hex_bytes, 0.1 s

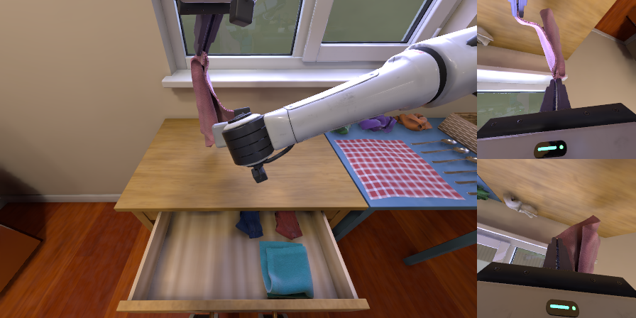R 14 269 413, 0 47 88, -98 16 -8, 3. L -86 88 452, -38 68 63, -87 -2 -50, 5. Base. Head 0 45. Camera 1286, 0 71 71, 100 0 0

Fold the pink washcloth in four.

7FF7C47CB7D68237B4FF782582B7F5834812829F41800800800800800
